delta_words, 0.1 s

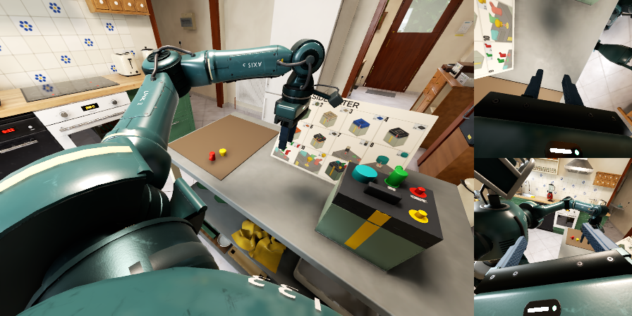R 309 32 24, -89 7 45, 40 -36 84, 110. L 143 253 389, 1 100 0, -61 0 -79, 39. Base. Head 48 39. Camera 456, 0 63 78, 100 0 0

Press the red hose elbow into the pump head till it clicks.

R right 0 L left 7 down 3 away 5 ccw 4 B500500500
